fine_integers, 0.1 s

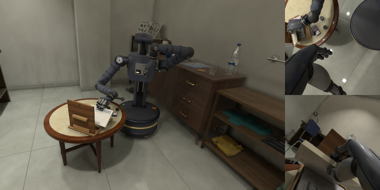R 639 -244 580, 76 -22 -62, 61 -12 79, 7, tips 14 35 124, 22 58 125, 4 57 125, -13 56 121, -28 55 109. L 378 120 827, -4 53 -85, -7 85 53, 96, tips 15 12 123, 21 -106 124, 4 -106 125, -13 -107 122, -28 -104 102. Base. Camera 1665 90 1199, -91 -3 -41, -7 99 9
63900,-24436,58020,18156,14473,6536,740,1368,3520,12391,2182,5795,12491,444,5725,12524,-1273,5638,12127,-2773,5531,10878,37768,11989,82681,1277,-30046,-8584,9600,1512,1201,12308,2105,-10569,12422,400,-10624,12529,-1251,-10687,12156,-2812,-10441,10220,0,0,0

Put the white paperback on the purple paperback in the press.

63051,-24236,55534,18586,13955,6775,0,1372,6127,11289,1999,4301,11793,482,4930,12135,-1224,5288,11988,-2748,5450,10851,37756,12014,82668,1278,-30043,-8579,9600,1512,1201,12308,2105,-10569,12422,400,-10624,12529,-1251,-10687,12156,-2812,-10441,10220,1,-4,-2
